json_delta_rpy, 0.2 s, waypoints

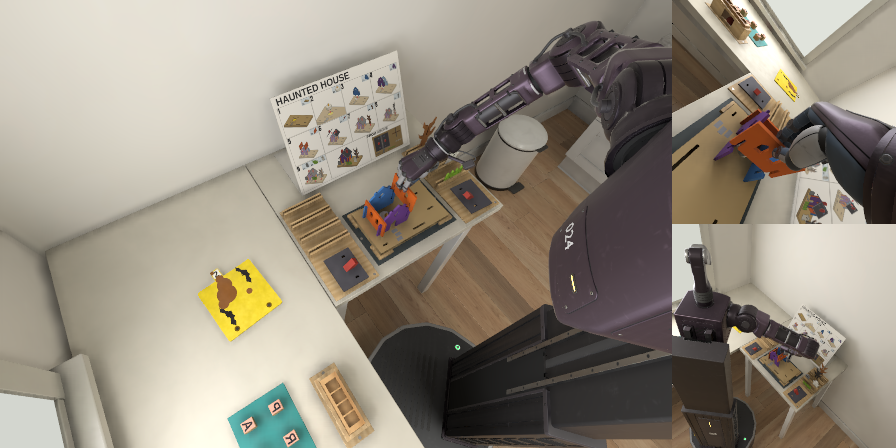R 295 -368 145, 18 -1 -98, 67 73 12, 0, tips 13 33 103, 19 44 105, 5 44 105, -9 36 47, -18 35 43. Base. Camera 353 242 921, 10 -50 -86, -97 -25 3

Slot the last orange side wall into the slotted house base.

{"arm": {"position": {"x": 2.2, "y": 0.1, "z": -2.3}, "rotation": {"roll": 1.1, "pitch": -0.3, "yaw": 1.3}, "thumb": {"thumb_x": 5.2, "thumb_y": 33.4, "thumb_z": -20.9}, "index": {"index_x": -3.8, "index_y": -19.2, "index_z": -10.3}, "middle": {"middle_x": -1.3, "middle_y": -17.7, "middle_z": -11.4}, "ring": {"ring_x": 0.7, "ring_y": -1.5, "ring_z": 0.2}, "little": {"little_x": 0.4, "little_y": -0.9, "little_z": 0.7}}}
